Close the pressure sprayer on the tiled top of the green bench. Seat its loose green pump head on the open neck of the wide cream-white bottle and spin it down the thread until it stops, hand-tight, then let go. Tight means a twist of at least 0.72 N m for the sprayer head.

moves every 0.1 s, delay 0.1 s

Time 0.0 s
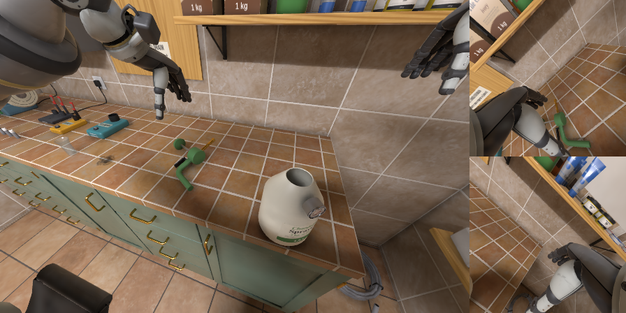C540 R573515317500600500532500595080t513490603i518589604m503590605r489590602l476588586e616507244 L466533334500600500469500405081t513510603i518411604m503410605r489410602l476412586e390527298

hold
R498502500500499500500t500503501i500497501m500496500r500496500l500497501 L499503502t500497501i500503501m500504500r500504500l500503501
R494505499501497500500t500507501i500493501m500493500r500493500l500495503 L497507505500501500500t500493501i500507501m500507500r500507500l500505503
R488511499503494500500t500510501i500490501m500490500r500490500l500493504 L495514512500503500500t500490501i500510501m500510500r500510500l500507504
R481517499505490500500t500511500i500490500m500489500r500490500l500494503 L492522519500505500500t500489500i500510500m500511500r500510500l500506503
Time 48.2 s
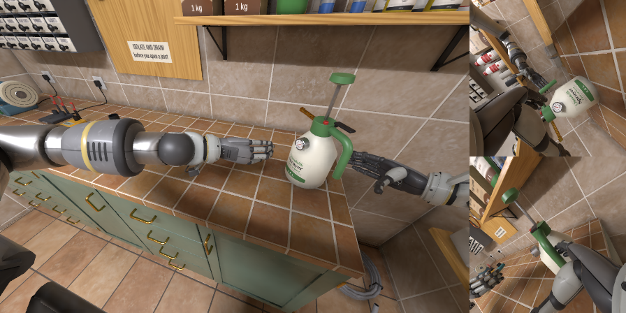C540 R569566317403522514517514597080t513469589i518611589m504611591r490611587l474605570e625555211 L511565338553526581417497555081t513510603i518411604m503411606r489410603l477413586e393539302

R510500477i500499501 L514503485500496500500
R527500483500498500500 L524504476500493500500
R540501492500497500500 L533506470500491500500e539525527
R545502505m501500500 L541507469500490500500e555528532
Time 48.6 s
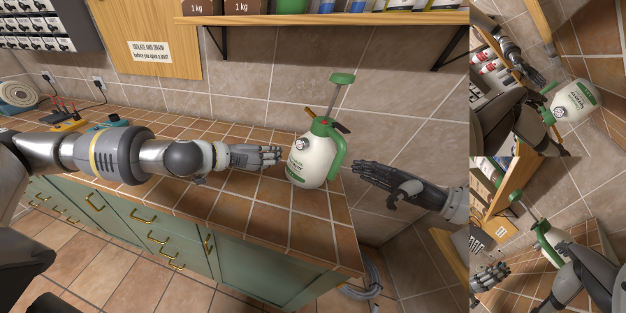C540 R572566308404522515518514597080t513469589i518610590m503611591r490611587l474605570e626550202 L517566333548526584414497550081t513510603i518411604m503411606r489410603l477413586e399546306

R542501517501500499500 L545506472500489500500e568531530
R531502530502504497500 L547506477500488500500e578531524
R520505539503509495500 L549508482500488500500e582527517
R511507546504512494500 L552508489500487500500e582522508
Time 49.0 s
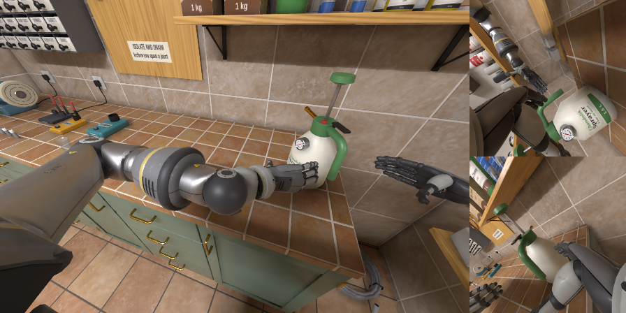C540 R589566315404523516519512597080t513469589i518610590m504611591r490611587l474605570e625554207 L535568320534526590407497536081t513510603i518411604m503411606r489410603l477413586e427558318

R506506548505514493500 L553505495500487500500
R503505544505514494500 L552502502500487501500
R502505536504511495500 L548502508500488501500
R501503521502507497500 L530501507500492500500
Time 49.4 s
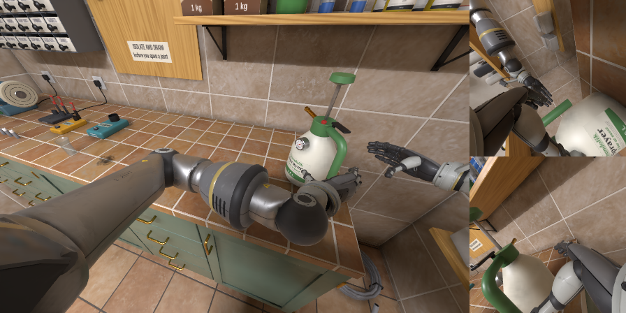C540 R593569335411530535537504593080t513469589i518610590m504611591r490611587l474605570e623560220 L557571318515526595401497517081t513510603i518411604m503411606r489410603l477413586e460566319

hold
R499498500 L499499500
hold
hold
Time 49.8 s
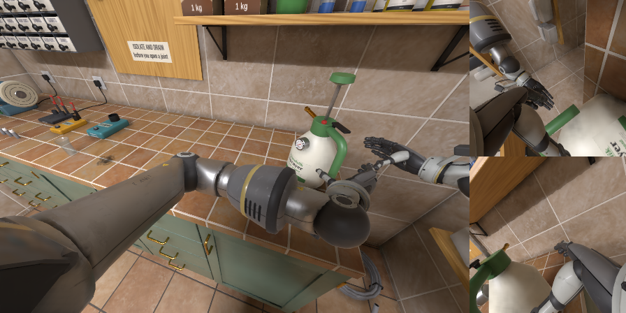C540 R593570340414532540543501590080t513469589i518610590m504611591r490611587l474605570e623560223 L565571320508526596401497510081t513510603i518411604m503411606r489410603l477413586e470566317

R501501500
hold
L501500501
R500501503500501499500 L510500510500497500500
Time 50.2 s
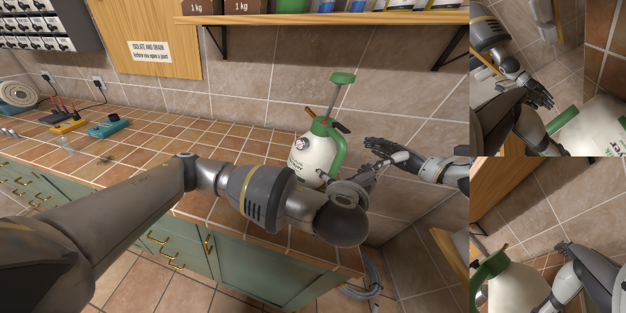C540 R594570340414532541543501590080t513469589i518610590m504611591r490611587l474605570e623560223 L565571320509526596401497510081t513510603i518411604m503411606r489410603l477413586e470567317

R500501506 L519500521500493500500e519495498
R501501505501501500500 L514500526500494500500e511493500
L500501525
R499499501 L484500519500502500500
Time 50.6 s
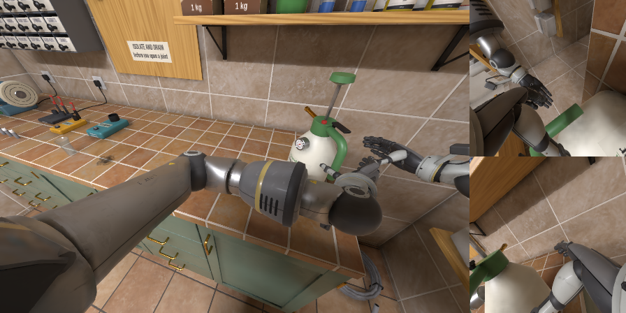C540 R593571342415532542544500590080t513469589i518610590m504611591r490611587l474605570e622560224 L570571327502526597400496503081t513510603i518411604m503411606r489410603l477413586e474565316

L476500511500506500500
L471500505500510500500
L467500501500513500500
L465500501500514500500e445491505
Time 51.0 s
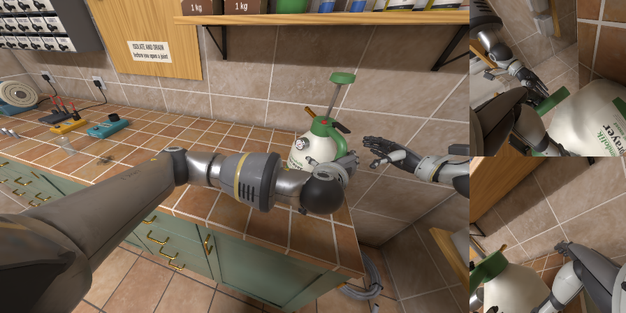C540 R594571342415532542544500590080t513469589i518610590m504611591r490611587l474605570e622561224 L561571333510526596401496511081t513510603i518411604m503411606r489410603l477413586e460564320

L466500505500513500500e445487502
L468501510500513500500e446486498
L469501514500513500500e447485495
L471501518500513500500e451482493
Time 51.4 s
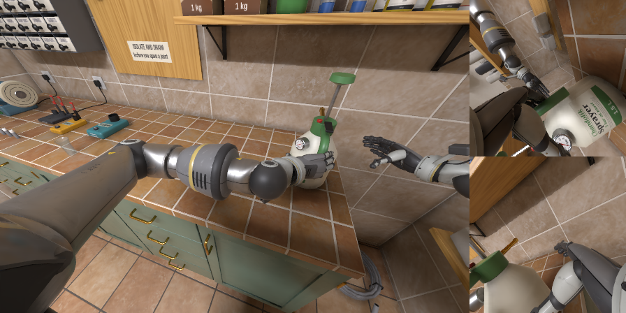C540 R594570342415532542544500590080t513469589i518610590m504611591r490611587l474605570e622561224 L547571335529526592405496531081t513510603i517411604m503411606r489410603l477413586e437559320

L474500522500513500500
L477500525500513500500
L480500528500513500500i501501500
L484500530500512500500
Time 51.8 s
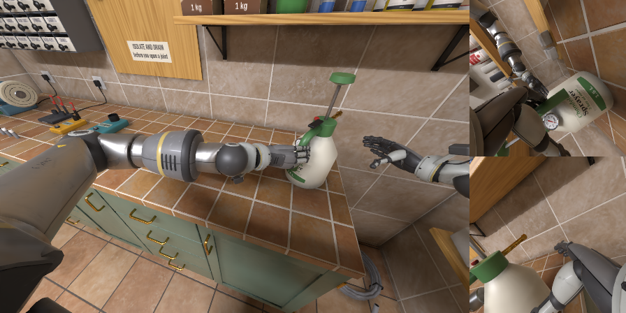C540 R593570342415532542544500590080t513469589i518610590m504611591r490611587l474605570e622561224 L536571343546526585413496549081t513510603i517410604m503410606r489410603l477413586e418551317

L487500532500512500500
R498500501 L491500532500512500500i500502501
R494500503 L494500533500511500500i500500501m500500499
R486500507e501494508 L498500531500511500500
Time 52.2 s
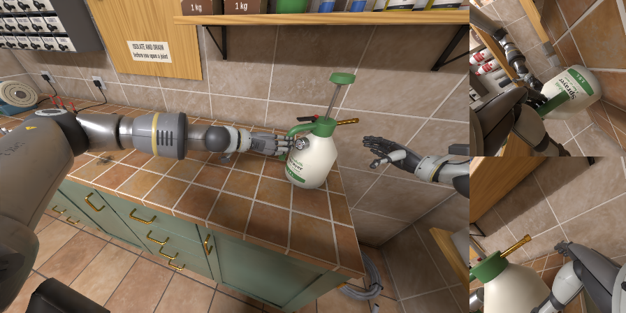C540 R593570342415532542544500590080t513469589i518610590m504611591r490611587l474605570e622561225 L531571357561525575423496564081t513510603i518411604m503410606r489410602l477413586e414539317

R477500512e500492513 L500500529500510500500
R468500516e498493519 L503500525499509500500i499498499m500501500r501501500
R462500518e496494523 L505500523499508500500
R463500518e495493524 L506500520500507500500i500498499
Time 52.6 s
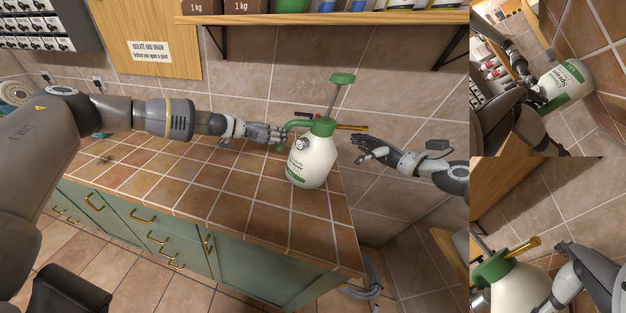C540 R584570347415532542544500590080t513469589i518610590m504611591r490611587l474605570e622558230 L531571369572525565434497575081t513510603i518413605m503410605r489409602l477413586e422531321

R467500517e495493523 L506500517500506500500r500501500
R472500514e495496520 L504501511500504500500
R478500511e494501516 L503501507500502500500
R485499507
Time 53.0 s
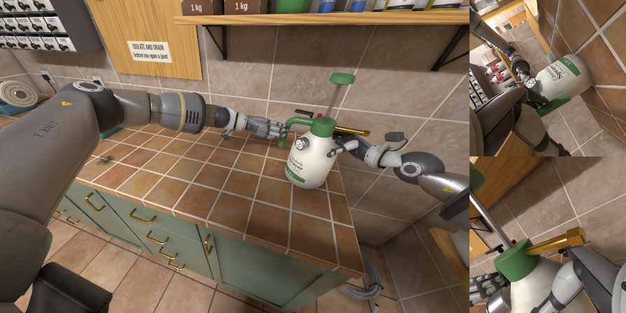C540 R569570354415532542544500590080t513469589i518610590m504611591r490611587l474605570e619556240 L533571376578525558441497581081t513510603i518414605m503410605r490409602l477413586e430530323

R491499504
R495500502 L500500500r500501500
hold
hold
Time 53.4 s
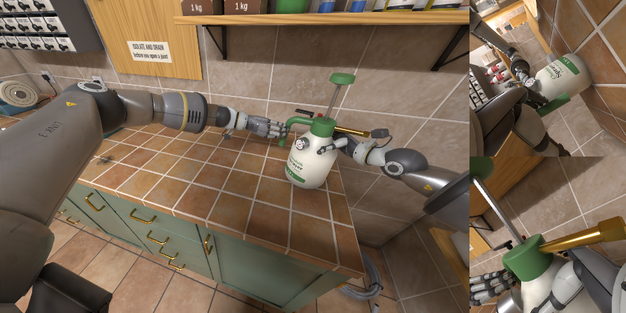C540 R565570357415532542544500590080t513469589i518610590m504611591r490611587l474605570e618557243 L534571377578525557441497581081t513510603i518414605m503410605r490410602l477413586e432531323

hold
Rl500501498
R500501501
Rl499502498
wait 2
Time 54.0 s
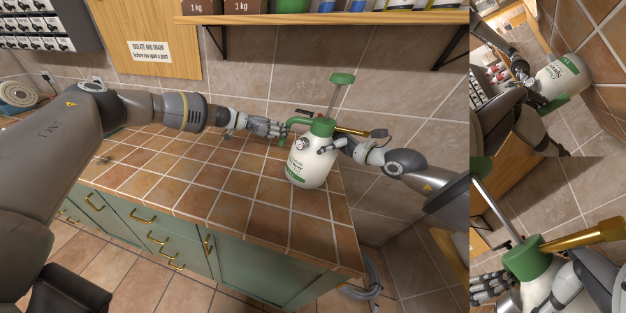C540 R565570357415532542545500590080t513469589i518610590m504611591r490611587l474605570e618557243 L534571377578525557441497581081t513510603i518414605m503410605r490410602l477413586e432531323

Rl500500501
hold
hold
hold
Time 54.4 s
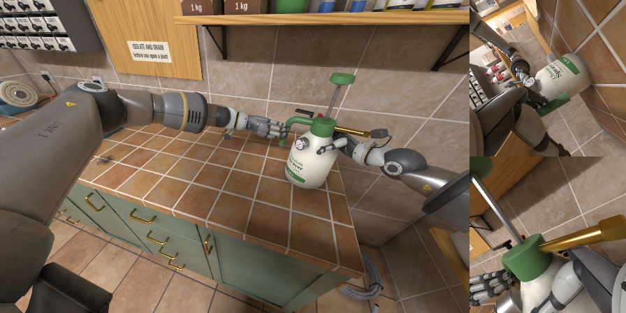C540 R565570357415532542544500590080t513469589i518610590m504611591r490611587l474605570e618557243 L534571377578525557441497581081t513510603i518414605m503410605r490410602l477413586e432531323

Rl500501499
hold
Lr500500501
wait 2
R500500499500502501500 Lr500501500
R500500499501504502500
R500501499501504502500
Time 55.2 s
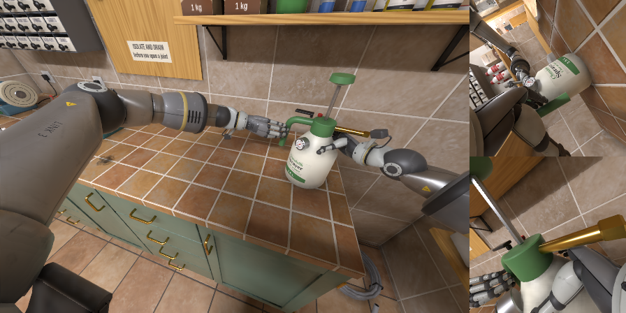C540 R565570357416531544546500589080t513469589i518610590m504611591r490611587l474606569e618558243 L534571377578525557441497581081t513510603i518414605m503410605r490410602l477413586e432531323

R500501500501504502500
R500501500501503502500l500499501 Lr499500500
hold
R500500500
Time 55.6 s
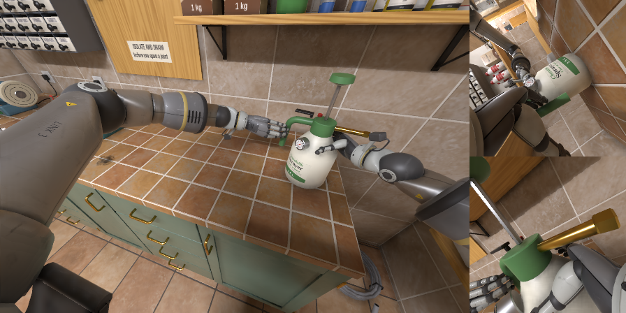C540 R565570357417528548550500586080t513469589i518610590m504611591r490611587l474605569e616564241 L534571377578525557441497581081t513510603i518413605m503410605r489410602l477413586e432531323

Rl500499501 Lr500501500
Rl500499502
hold
Rt492504503i502495505m500495506r498495506l494499501
Rt487513509i501495505m499493506r499493507
Rt490521512i501486508m499487506r499486508l494500500
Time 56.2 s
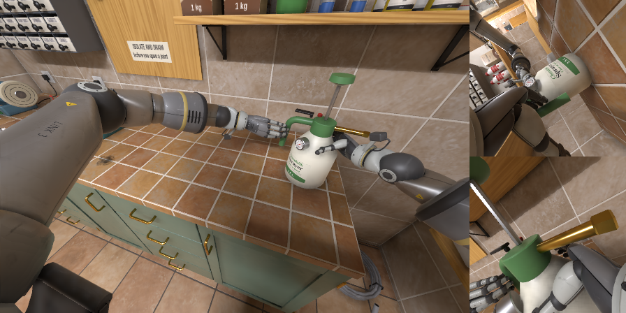C540 R565570357417528549551500586080t509471591i519608593m504609594r489609590l472605571e616564241 L534571377578525557441497581081t513510603i518413605m503410605r489410602l477413586e431531323

Rt496520509i500485507m499486505r499485507l499497503
Rt500529508i503489506m498491505r496485506l503491509
Rt501538508i503484504m500485502r495484506l504495506
Ri503484504m501485503l501498502
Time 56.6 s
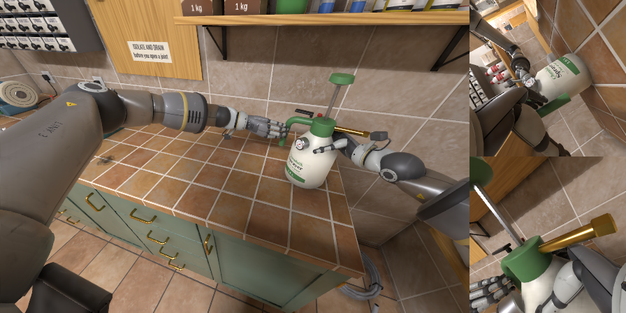C540 R565570357417528549550499586080t506483599i521593601m502598600r487603595l471601575e616564242 L534571377578525557441497581081t513510603i518413605m503411605r489410602l477413586e432531324

Rt498534507i501484503m501485502r497484506l499499502
Rt497532506i501484501r498484506
Rt495531506i500484501l498498502
Ri499484501r499484505
